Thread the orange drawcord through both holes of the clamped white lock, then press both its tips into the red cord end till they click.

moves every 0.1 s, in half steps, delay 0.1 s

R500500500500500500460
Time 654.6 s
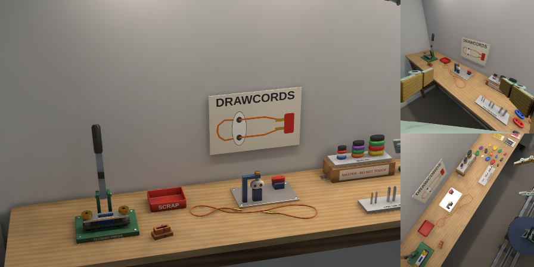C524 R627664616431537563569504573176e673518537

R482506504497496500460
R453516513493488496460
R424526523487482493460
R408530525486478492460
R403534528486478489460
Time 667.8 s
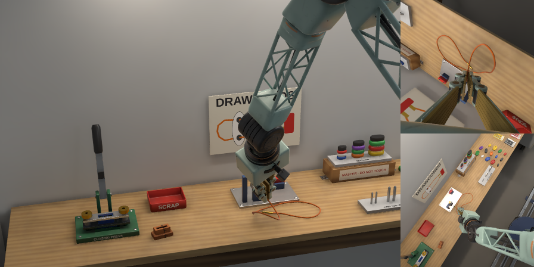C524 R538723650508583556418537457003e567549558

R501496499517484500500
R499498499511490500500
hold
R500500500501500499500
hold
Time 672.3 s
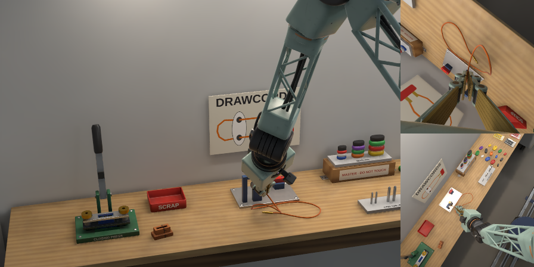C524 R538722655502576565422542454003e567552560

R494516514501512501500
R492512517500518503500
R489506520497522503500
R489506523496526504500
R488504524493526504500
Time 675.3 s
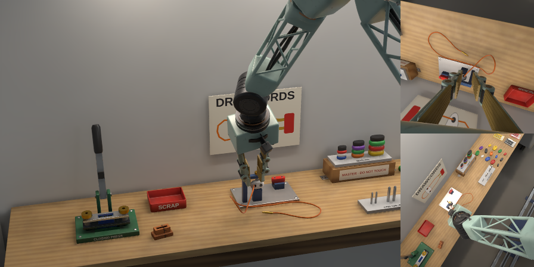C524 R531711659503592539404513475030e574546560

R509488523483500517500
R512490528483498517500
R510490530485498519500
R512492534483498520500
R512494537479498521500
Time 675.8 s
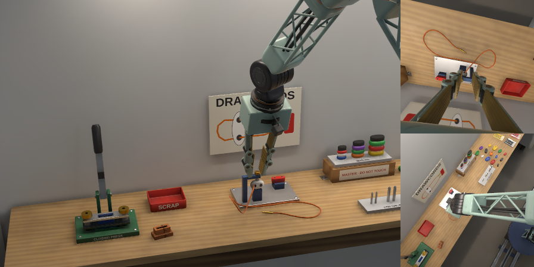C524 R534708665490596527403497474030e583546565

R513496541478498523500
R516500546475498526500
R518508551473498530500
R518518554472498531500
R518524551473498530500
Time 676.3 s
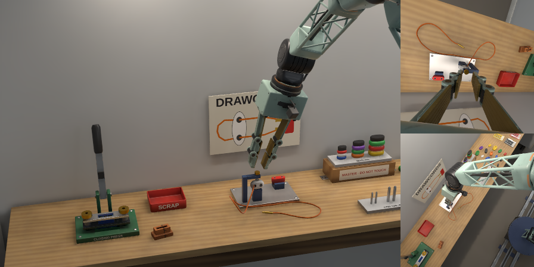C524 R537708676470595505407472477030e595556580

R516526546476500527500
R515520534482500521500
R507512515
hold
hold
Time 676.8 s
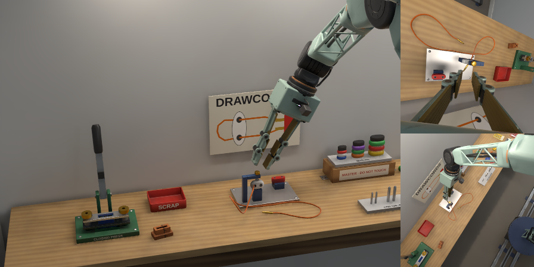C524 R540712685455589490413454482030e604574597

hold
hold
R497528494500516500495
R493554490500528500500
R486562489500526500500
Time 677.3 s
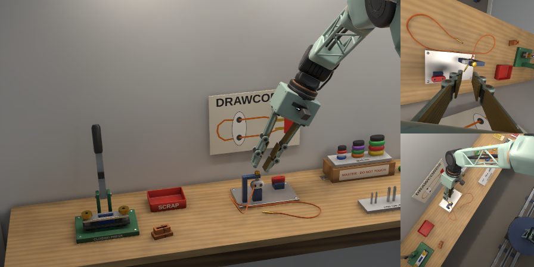C524 R540718684453588495412453491024e604573597

R484550493500516500500
R483542497
R483534500501502499475
R490520499
hold
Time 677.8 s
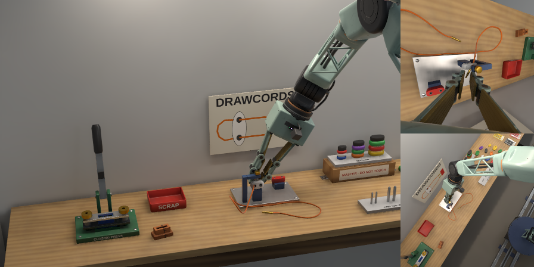C524 R535728683453588498412453497005e600577598

R503500500
R501502501501498499500
R496504510508484491500
R488508521517470480500
R472512523521458470500
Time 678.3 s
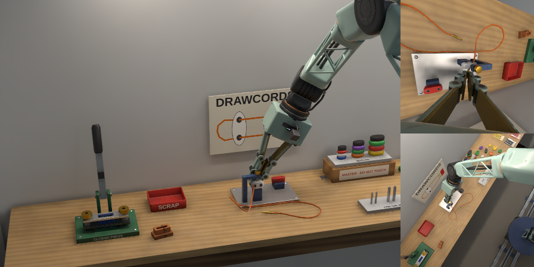C524 R534729684456590499411457489004e599577598

R461512515524450467500
R449510503524446467500
R443512495521444467500
R441510492517442466500
R443514492514444469500
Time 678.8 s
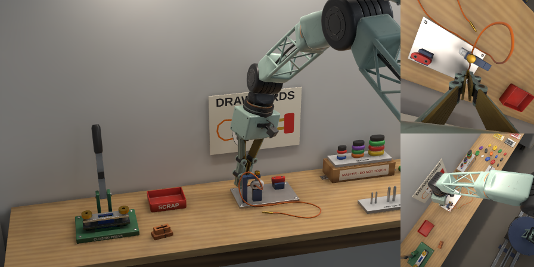C524 R521732686486599501423490437004e577586595

R462520493510462479500
R482522496506484489500
R496516499
hold
R500498500500498503500
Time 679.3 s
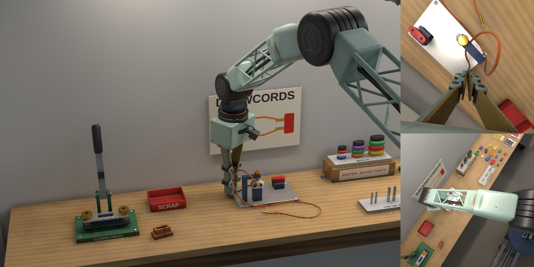C524 R516736685497600504435500424004e568592593

hold
R500500500500500500500
R500500500
hold
R500500500500500500510
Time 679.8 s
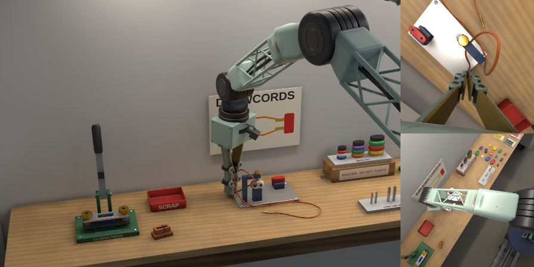C524 R516736685496600504435500424004e569592593

hold
hold
hold
R500496500
R501468499503500503500
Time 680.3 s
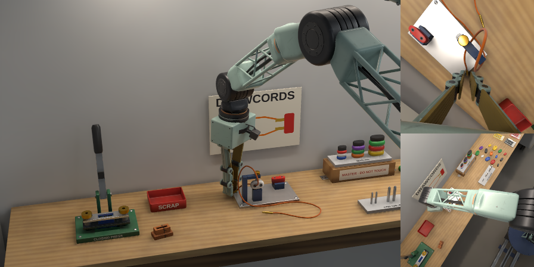C524 R516736685496600504435500424016e569591593

R503436497507498507500
R507408496510498510500
R511404494511498511500
R531412488514496511500
R554424482517494514500
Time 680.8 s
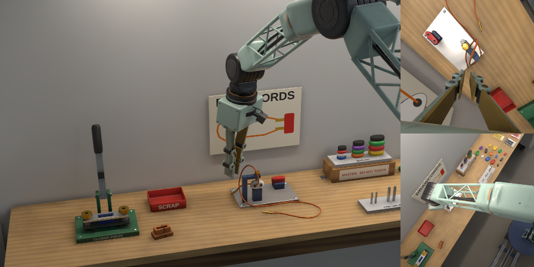C524 R519714684487598514437503423016e577569583

R576450477519494515500
R589472472517494514500
R592486469516494513500
R586490469513494510540
R580498458513492501540
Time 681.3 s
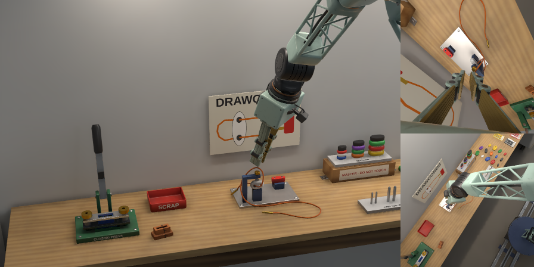C524 R539706677474592529440508420016e593550574

R574512444511492489540
R553518446505494483534
R526520459501498482500
R512522467498498482500
R507520467496498482500
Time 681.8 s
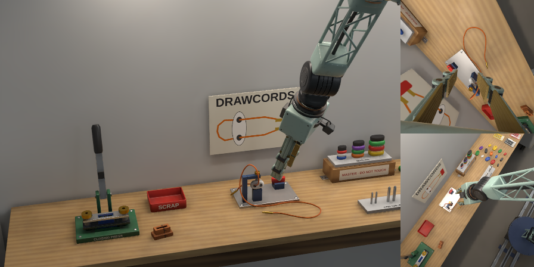C524 R554710664482592536446521419060e598540566

R510520470496500482500
R510524470497500480500
R507526467498498479500
R505528469498498479500
R507530470498500479500
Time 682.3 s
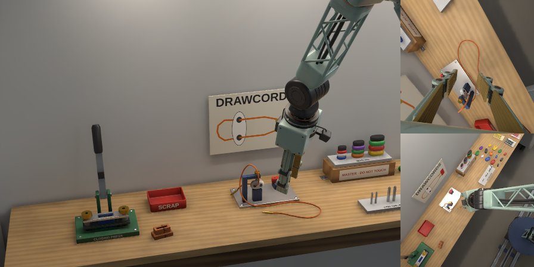C524 R556715656495594534451527417060e592541564

R507538470498500479500
R507548473498500479500
R504538484498500484500
R500516494500500492500
R500498497
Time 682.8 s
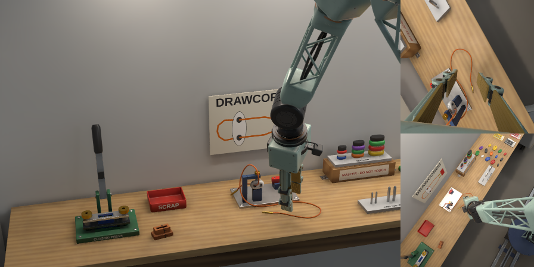C524 R558725650509594533456534417060e583547566

hold
hold
hold
R500508503492500503462
R500514506484500504500
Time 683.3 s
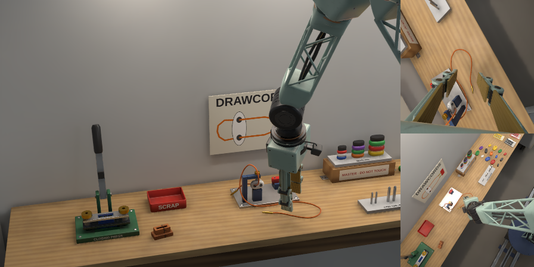C524 R558725650510594531456532416059e582547566

R500518511479498504500
R499520510476498507500
R497522511475498509500
R497526511473498510500
R497530511472498512500
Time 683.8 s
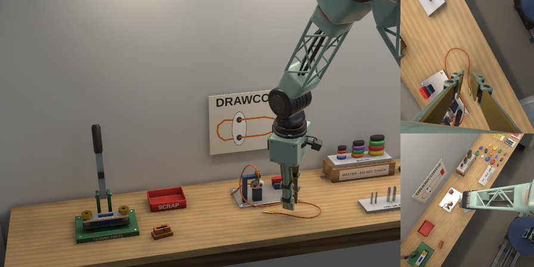C524 R557731653504599510456511411022e586556576

R499532510480498509500
R499532504489498506500
R499528499
R501522501
R500512500
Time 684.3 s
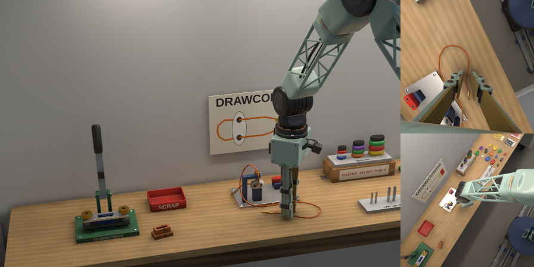C524 R557738654500600500457500410022e588564584

hold
hold
R500504500500500500490
R500504500500500500490
R500504500500500500490
R500504500500500500481
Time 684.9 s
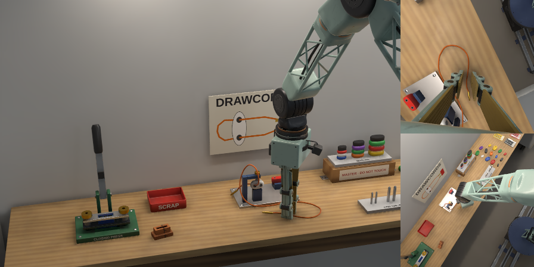C524 R557738654500600500457500410013e588564584

hold
hold
R499490499501508501500
R496468499506522503500
R490448496510538507500
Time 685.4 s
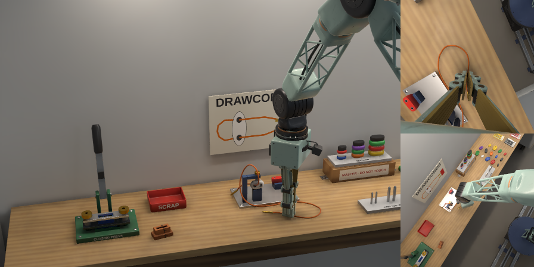C524 R557738654500600500455500411003e588563584

R484440490513552510500
R479448485510562513500
R473466479509568514500
R470484479507570515500
R467492482506570517500
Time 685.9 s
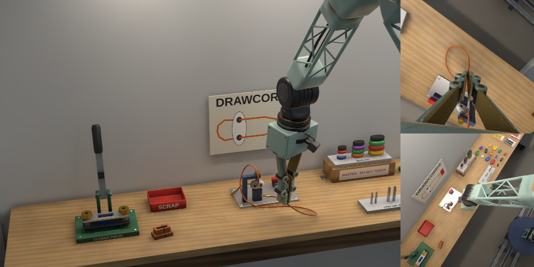C524 R551725650493599514414501450003e589549571

R467494490503558517500
R468498505502536513500
R476500513501516507500
R489500509500506503500
R496500501
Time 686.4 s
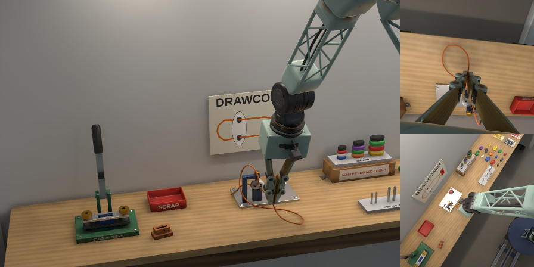C524 R544724650489597520402492484003e586548569

hold
hold
hold
hold
hold
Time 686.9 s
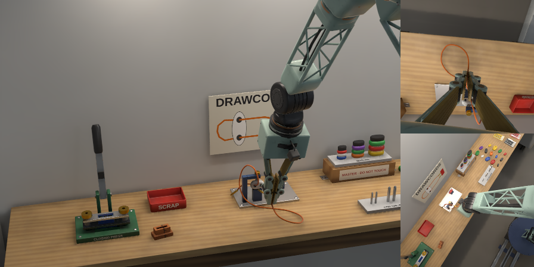C524 R543724650489597520402492485003e586548569

hold
hold
hold
hold
hold
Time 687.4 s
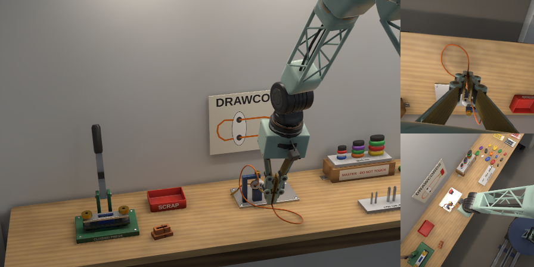C524 R543724650489597520402492485003e586548569

hold
hold
hold
hold
hold
